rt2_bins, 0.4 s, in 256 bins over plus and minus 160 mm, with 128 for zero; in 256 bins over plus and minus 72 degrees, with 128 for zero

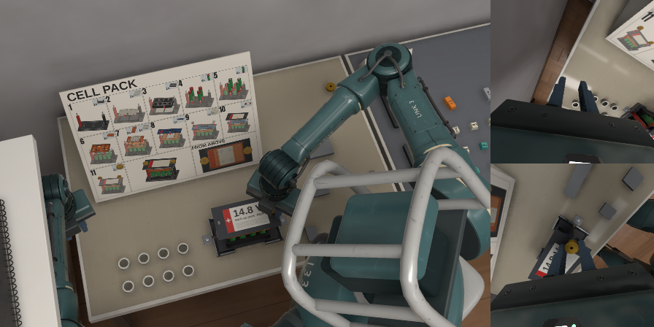R 325 -81 902, 0 1 -100, -95 -32 0, 24. L 568 273 917, -1 0 -100, -20 -98 0, 26. Base. Camera 11 309 2144, 32 -31 -90, -67 -74 2

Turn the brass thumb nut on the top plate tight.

0 127 128 128 128 128 128 165 128 128 128 128 128 128 195 128 128 128
